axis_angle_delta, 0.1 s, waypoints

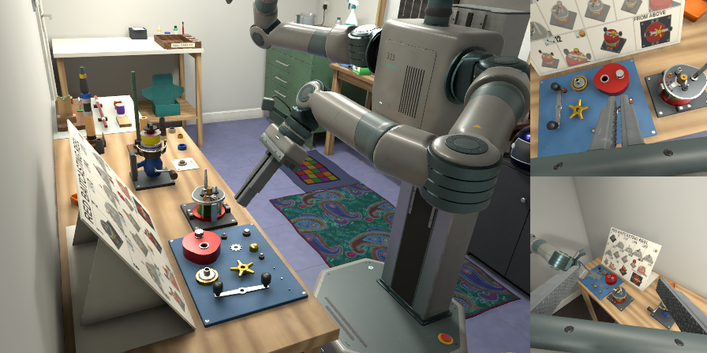R 458 -266 497, 62 66 -42, 65 -73 -20, 128. L 633 122 115, 60 -6 -80, -11 -99 0, 7. Base. Camera 952 869 575, -40 -80 -45, -91 42 5

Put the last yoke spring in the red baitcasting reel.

right position: 0.0 0.0 0.0; rotation: 0.06 -0.84 0.54 0.1
left position: 1.0 -8.2 0.5; rotation: -0.02 0.07 -1.00 1.5; gripper: 0.8
base: 0.0 0.0 0.0
